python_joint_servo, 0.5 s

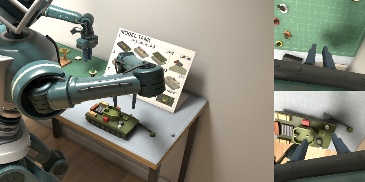R joints 106 31 -112 114 -84 73 22, 393 -98 117, 1 -1 -100, 84 -54 2, 64. L joints 99 73 -109 106 -90 80 -35, 418 378 92, -1 0 -100, 92 38 -1, 18. Torso joints 371. Base. Camera -118 -1010 888, 44 71 -56, 87 -48 7
right.servo_j([1.845, 0.540, -1.953, 1.984, -1.458, 1.274, 0.386])
right.gripper.move(0.064)
left.servo_j([1.722, 1.266, -1.899, 1.842, -1.574, 1.389, -0.612])
left.gripper.move(0.018)
torso.move(0.371)
base.move(0.000, 0.000, 0.000)

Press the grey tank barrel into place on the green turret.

right.servo_j([1.757, 0.604, -1.973, 1.776, -1.496, 1.258, -0.609])
right.gripper.move(0.026)
left.servo_j([1.724, 1.266, -1.899, 1.842, -1.573, 1.390, -0.612])
